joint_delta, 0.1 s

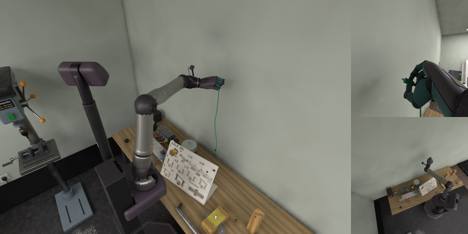R joints -15 13 7 81 92 -66 -51, 651 12 751, 79 -27 -55, 14 -80 59, 1, tips 18 35 106, 19 57 107, 6 45 63, -10 43 56, -22 42 51. Torso joints 859. Base. Camera -174 -614 1229, 49 65 -57, 78 -62 -3

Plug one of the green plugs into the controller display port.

R499499500500500499500499t503519490i505479483m500500500r500500500l500500501 B499533500
